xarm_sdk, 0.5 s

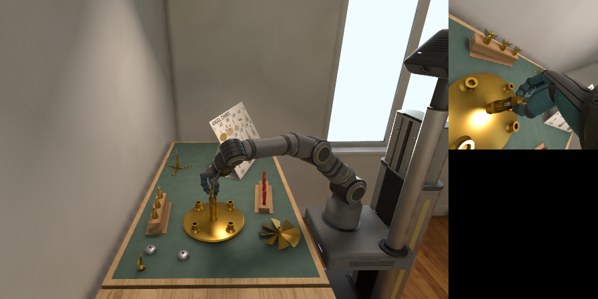R 582 113 931, -7 -11 -99, 71 -70 3, 17, tips 10 22 104, 20 49 105, 5 54 105. Base. Camera 533 860 1414, 0 -92 -40, -100 0 -1
arm.set_servo_cartesian([581.8, 112.9, 931.2, 178.3, 7.5, 45.0])
arm.set_gripper_position(182)
arm.move_thumb(10.4, 21.7, 104.0)
arm.move_index(20.1, 49.1, 104.7)
arm.move_middle(5.1, 54.1, 104.5)
base.move(0.0, 0.0, 0.0)

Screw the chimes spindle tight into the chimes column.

arm.set_servo_cartesian([581.3, 112.6, 928.5, 178.1, 7.7, 39.3])
arm.set_gripper_position(241)
arm.move_thumb(11.3, 19.9, 103.9)
arm.move_index(20.1, 52.1, 104.7)
arm.move_middle(4.9, 57.8, 104.6)
base.move(0.0, 0.1, 0.0)
